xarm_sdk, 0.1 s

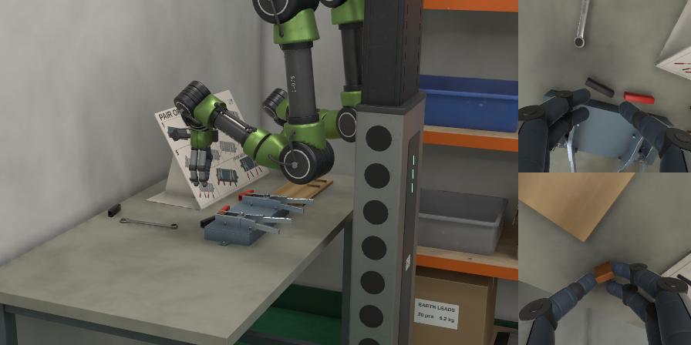R 308 -414 824, 17 -10 -98, 74 67 6, 12, tips 0 -17 145, 12 17 147, -12 8 147. L 356 105 929, 0 0 -100, 17 -99 0, 32, tips 0 25 145, 12 -24 147, -12 -24 147. Base. Camera -585 1971 1549, 37 -89 -28, -92 -39 0
right.set_servo_cartesian([308.2, -414.4, 824.5, 176.5, 11.0, 131.4])
right.set_gripper_position(83)
right.move_thumb(0.0, -16.9, 145.3)
right.move_index(11.5, 16.8, 146.6)
right.move_middle(-11.5, 8.3, 146.6)
left.set_servo_cartesian([356.2, 105.4, 928.6, -179.9, 0.0, 9.6])
left.set_gripper_position(212)
left.move_thumb(0.0, 24.6, 145.2)
left.move_index(11.5, -23.9, 147.0)
left.move_middle(-11.5, -24.2, 146.8)
base.move(0.0, 0.0, 0.0)

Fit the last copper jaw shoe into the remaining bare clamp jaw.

right.set_servo_cartesian([308.2, -414.4, 824.6, 176.5, 11.0, 131.4])
right.set_gripper_position(61)
right.move_thumb(0.0, -14.9, 144.3)
right.move_index(11.5, 14.8, 145.6)
right.move_middle(-11.5, 7.3, 145.6)
left.set_servo_cartesian([356.1, 105.5, 928.6, -179.9, 0.0, 9.6])
left.set_gripper_position(217)
left.move_thumb(0.0, 24.7, 145.2)
left.move_index(11.5, -24.3, 147.0)
left.move_middle(-11.5, -24.5, 147.3)
base.move(0.0, 0.1, 0.0)
